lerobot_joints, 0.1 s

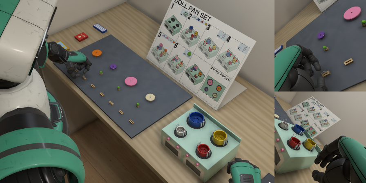R joints 23 22 -1 83 84 -74 -70, 538 -172 137, 21 46 -86, 36 79 50, 12, tips 15 33 124, 21 60 125, 4 61 125, -12 61 122, -28 63 109. L joints 19 109 -83 121 -30 -32 142, 247 499 35, 6 1 -100, -91 -41 -6, 5, tips 17 -33 106, 18 -62 108, 6 -44 74, -10 -40 66, -22 -39 59. Torso joints 292. Base. Camera 99 -584 1029, 24 66 -71, 94 -34 0
{"right_j1.pos": 23.1, "right_j2.pos": 22.0, "right_j3.pos": -1.4, "right_j4.pos": 82.7, "right_j5.pos": 83.6, "right_j6.pos": -74.1, "right_j7.pos": -70.0, "right_grip.pos": 13, "right_thumb_x.pos": 14.8, "right_thumb_y.pos": 33.1, "right_thumb_z.pos": 124.2, "right_index_x.pos": 21.0, "right_index_y.pos": 59.9, "right_index_z.pos": 125.4, "right_middle_x.pos": 4.0, "right_middle_y.pos": 60.7, "right_middle_z.pos": 125.3, "right_ring_x.pos": -12.5, "right_ring_y.pos": 61.3, "right_ring_z.pos": 121.8, "right_little_x.pos": -27.6, "right_little_y.pos": 62.7, "right_little_z.pos": 109.4, "left_j1.pos": 19.2, "left_j2.pos": 109.1, "left_j3.pos": -83.2, "left_j4.pos": 121.0, "left_j5.pos": -30.4, "left_j6.pos": -31.8, "left_j7.pos": 142.4, "left_grip.pos": 5, "left_thumb_x.pos": 17.3, "left_thumb_y.pos": -32.8, "left_thumb_z.pos": 106.1, "left_index_x.pos": 18.3, "left_index_y.pos": -61.7, "left_index_z.pos": 108.4, "left_middle_x.pos": 5.8, "left_middle_y.pos": -43.8, "left_middle_z.pos": 74.1, "left_ring_x.pos": -9.7, "left_ring_y.pos": -40.1, "left_ring_z.pos": 65.9, "left_little_x.pos": -21.6, "left_little_y.pos": -39.0, "left_little_z.pos": 59.2, "t1.pos": 291.6, "forward.pos": 0.0, "left.pos": 0.0, "turn_left.pos": 0.0}

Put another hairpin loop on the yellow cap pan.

{"right_j1.pos": 23.1, "right_j2.pos": 22.0, "right_j3.pos": -1.4, "right_j4.pos": 82.7, "right_j5.pos": 83.6, "right_j6.pos": -74.1, "right_j7.pos": -69.9, "right_grip.pos": 13, "right_thumb_x.pos": 14.6, "right_thumb_y.pos": 32.8, "right_thumb_z.pos": 123.8, "right_index_x.pos": 21.0, "right_index_y.pos": 59.8, "right_index_z.pos": 125.0, "right_middle_x.pos": 4.0, "right_middle_y.pos": 60.8, "right_middle_z.pos": 125.3, "right_ring_x.pos": -12.5, "right_ring_y.pos": 61.2, "right_ring_z.pos": 121.9, "right_little_x.pos": -27.6, "right_little_y.pos": 63.2, "right_little_z.pos": 109.4, "left_j1.pos": 19.0, "left_j2.pos": 106.4, "left_j3.pos": -82.1, "left_j4.pos": 118.0, "left_j5.pos": -29.0, "left_j6.pos": -31.1, "left_j7.pos": 141.1, "left_grip.pos": 5, "left_thumb_x.pos": 17.3, "left_thumb_y.pos": -32.7, "left_thumb_z.pos": 106.5, "left_index_x.pos": 18.3, "left_index_y.pos": -61.6, "left_index_z.pos": 108.4, "left_middle_x.pos": 5.8, "left_middle_y.pos": -43.5, "left_middle_z.pos": 73.8, "left_ring_x.pos": -9.7, "left_ring_y.pos": -40.0, "left_ring_z.pos": 65.8, "left_little_x.pos": -21.4, "left_little_y.pos": -39.0, "left_little_z.pos": 59.2, "t1.pos": 291.6, "forward.pos": 0.0, "left.pos": 0.0, "turn_left.pos": 0.0}
